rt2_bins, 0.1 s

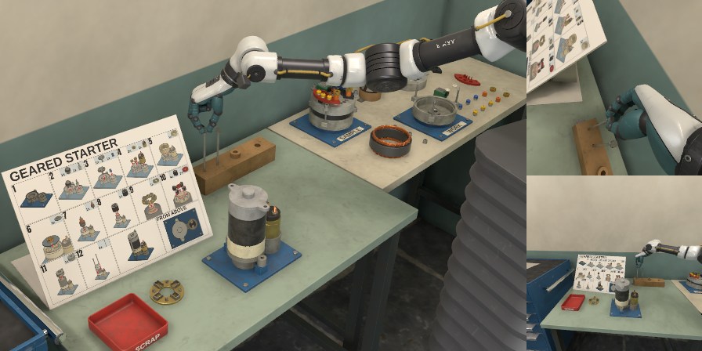R 484 -672 180, 3 1 -100, 87 -49 2, 3, tips 15 38 125, 24 56 125, 7 57 125, -10 42 60, -21 40 55. Base. Camera 1203 754 1107, -44 -70 -56, -86 50 5

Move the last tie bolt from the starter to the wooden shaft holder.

0 128 129 126 128 128 128 255 128 128 128 128 128 128 128 128 128 128 128 128 128 128 128 128 128 128
